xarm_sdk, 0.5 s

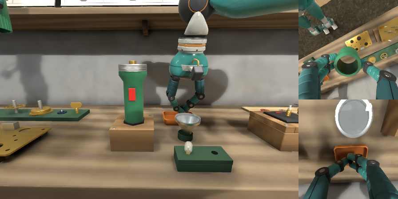R 541 -94 43, 22 0 -98, -1 100 0, 0, tips 0 -7 145, 12 6 146, -12 8 147. L 402 239 248, 0 0 -100, 52 85 0, 51, tips 0 34 145, 12 -34 147, -12 -33 147. Base. Head 0 14. Camera 188 0 154, 97 0 -24, 0 -100 0
right.set_servo_cartesian([541.0, -93.9, 43.5, 179.8, 12.6, -179.6])
right.set_gripper_position(0)
right.move_thumb(0.0, -7.4, 145.1)
right.move_index(11.5, 5.7, 146.1)
right.move_middle(-11.5, 8.4, 146.8)
left.set_servo_cartesian([401.5, 239.3, 247.7, -179.9, 0.0, 148.5])
left.set_gripper_position(341)
left.move_thumb(0.0, 34.1, 145.1)
left.move_index(11.5, -33.6, 146.5)
left.move_middle(-11.5, -33.4, 146.8)
base.move(0.0, 0.0, 0.0)
head.move(-0.1, 14.0)

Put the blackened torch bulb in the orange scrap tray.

right.set_servo_cartesian([541.4, -94.2, 23.6, 179.8, 12.6, -179.6])
right.move_thumb(0.0, -0.2, 142.0)
right.move_index(11.5, 1.0, 144.2)
right.move_middle(-11.5, 2.2, 144.5)
left.set_servo_cartesian([401.5, 239.0, 247.7, -179.9, 0.0, 148.5])
left.set_gripper_position(240)
left.move_thumb(0.0, 11.6, 138.4)
left.move_index(11.5, -15.4, 142.5)
left.move_middle(-11.5, -16.0, 143.2)
base.move(-0.2, 0.1, 0.0)
